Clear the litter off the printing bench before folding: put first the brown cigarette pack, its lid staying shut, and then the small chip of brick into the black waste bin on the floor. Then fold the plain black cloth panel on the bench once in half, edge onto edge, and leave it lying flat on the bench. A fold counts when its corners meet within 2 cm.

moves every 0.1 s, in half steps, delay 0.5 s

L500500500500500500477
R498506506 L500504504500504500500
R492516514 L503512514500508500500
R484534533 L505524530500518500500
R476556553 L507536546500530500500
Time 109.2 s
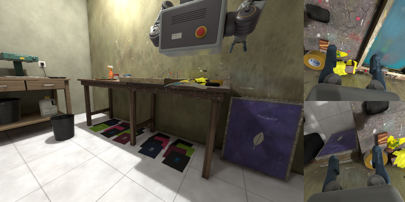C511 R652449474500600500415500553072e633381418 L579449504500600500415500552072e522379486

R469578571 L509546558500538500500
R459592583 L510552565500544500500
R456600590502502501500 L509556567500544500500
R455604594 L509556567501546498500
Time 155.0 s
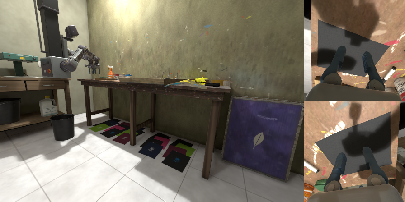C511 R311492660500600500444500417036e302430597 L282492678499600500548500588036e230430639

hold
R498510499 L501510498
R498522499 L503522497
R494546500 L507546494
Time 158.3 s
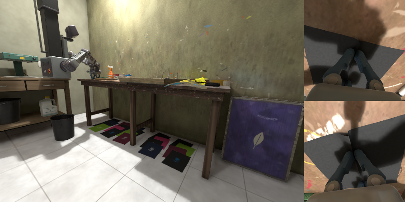C511 R310511662500600500448500414002e307436601 L285511677500600500552500586002e233436644

R505388509531500482500 L505388509529500482500e458444459
R505378509534500480500 L504378510534500480500e455444451
R508386512537500478500 L507386514537498478500e460450451
R510406517538500477500 L509408515538500477500e464462457
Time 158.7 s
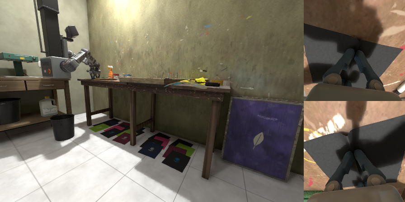C511 R310508662502600504448505414002e307434600 L285508677502600504552496586002e232433643

R512436522538500477500 L513436521540500477500e472472467
R517462527538500475500 L515460526540500475500
R518480529540500475500 L518480531540500475500
R518492531540500475500 L519492532540500475500
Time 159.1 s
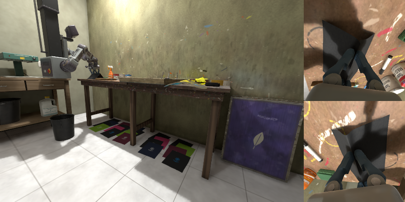C511 R311489664513597522450526417002e304425590 L286489679513597522550475583002e225424635

R515502526540500477500 L517504527540500475500
R508514516536500480500 L509514515537500478500
R490538483517500490500 L490538483517500490500
R469560450497500501500 L469562448497500503500
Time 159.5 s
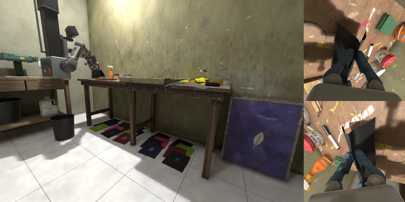C511 R313480668526587543455550426002e302421584 L288480683526587542545450574002e220421631

R457574431478500512500 L457576431478500512500
R458578429468500519500e520504498 L458578429468500519500
R464570440462500523500 L464570440462500523500
R473564454460500525500 L473562454460500525500
